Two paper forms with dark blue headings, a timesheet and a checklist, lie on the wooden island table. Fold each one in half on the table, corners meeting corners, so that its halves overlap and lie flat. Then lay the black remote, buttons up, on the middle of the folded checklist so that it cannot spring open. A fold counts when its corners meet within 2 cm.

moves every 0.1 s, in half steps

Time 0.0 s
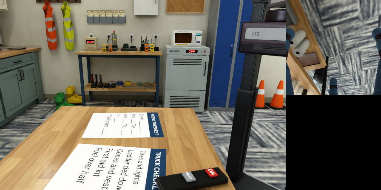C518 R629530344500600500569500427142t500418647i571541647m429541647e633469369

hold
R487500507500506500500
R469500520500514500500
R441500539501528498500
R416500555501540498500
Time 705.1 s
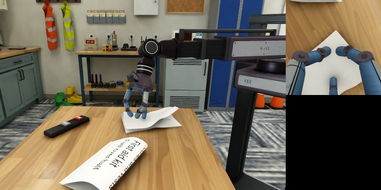C518 R493577428479590462446522582054t500486647i512507646m432539647e530522458

R480500512500544500500
R481500515499544502500
R481500515499544502500
R483500516500542500500
R484498517500542500500
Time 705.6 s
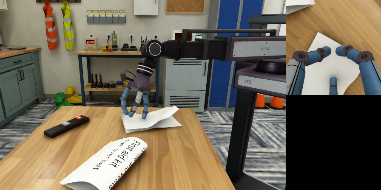C518 R489577431468590471476522595054t500486647i512507646m432539647e533522456

R486498518500544500500
R488498519500544500500
R487500520500544500500
R487502520502544501500
R489502521501544498500
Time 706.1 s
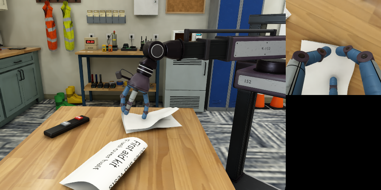C518 R486577436460590484509522597054t500486647i512507646m432539647e534522454

R491502520501544498500
R492502523501544498500
R494502524502544496500
R495502522502542496500
R497502519502536496500
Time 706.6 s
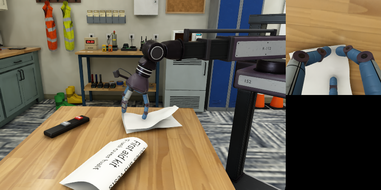C518 R484578441459591498541520589054t500486647i512507646m432539647e533522451

R497502514501528498500
R498502508500516500500
hold
hold
hold
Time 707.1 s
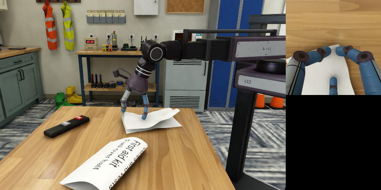C518 R484578443459591502550520584054t500486647i512507646m432539647e533522450

hold
hold
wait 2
Rm508495502
Rm509495502
Rm508495502
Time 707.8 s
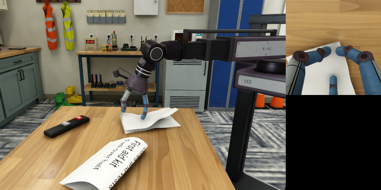C518 R484578443459591502549520585050t500486647i512507646m438536648e533522450

Rm507496500
Rm506497500
Rm505497499
Rm505497499
Rm505497499
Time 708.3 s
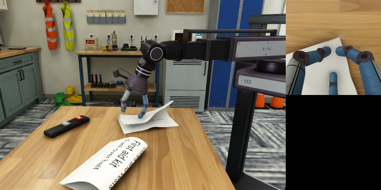C518 R484578443459591502549520585043t500486647i512507646m447531648e533522450

Rm506497499
hold
Rm503498499
hold
hold
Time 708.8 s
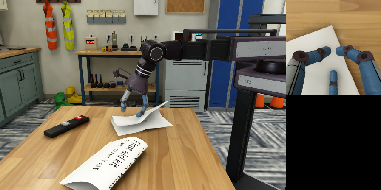C518 R484578443459591502549520585038t500486647i512507646m453527646e533522450

hold
hold
hold
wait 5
R500502500500498496500
R498506499500494491500
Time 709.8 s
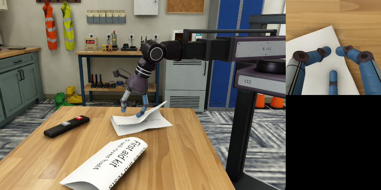C518 R484578443460591502549520585038t500486647i512507646m453527646e532522450

R495512497499490484500
R492516494500486479500
R491516495500486475500
R493516496501488473500
R493514496502492471500
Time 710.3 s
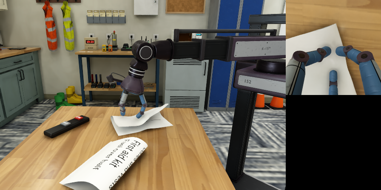C518 R483581442474597499544513589038t500486647i512507646m453527646e523522450

R493512496502496471500
R493508496502498471500
R494506499503498472500
R496504500501500476500
R497502501503500481500
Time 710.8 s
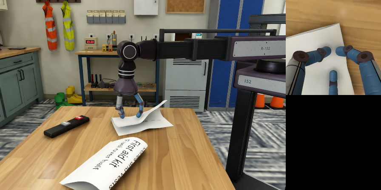C518 R482583442495600500544502590038t500486647i512507646m453527646e509522449

R498500499501500489500
hold
R500500500
hold
hold
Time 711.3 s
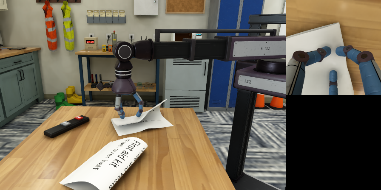C518 R482583442500600500544500590038t500486647i512507646m453527646e506522449

hold
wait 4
R500506500e498508499
R500518500e498518499
R500524500e498524499
R500518500e498518499
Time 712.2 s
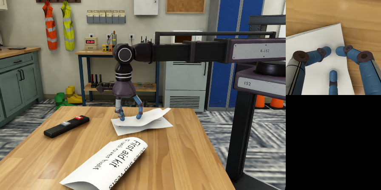C518 R482586442500600500544500590038t500486647i512507646m453527646e506524449

hold
hold
hold
hold
hold
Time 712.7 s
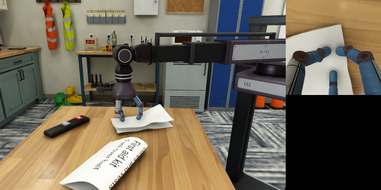C518 R482587442500600500544500590038t500486647i512507646m453527646e506525449

hold
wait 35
R500496500
R500486500e498486499
R500478500e498478499
R500478500e498478499
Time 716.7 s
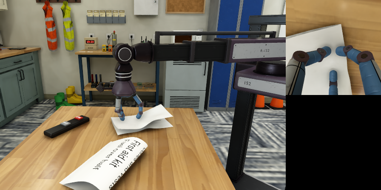C518 R482585442500600500544500590038t500486647i512507646m453527646e506523449

hold
hold
hold
hold
hold
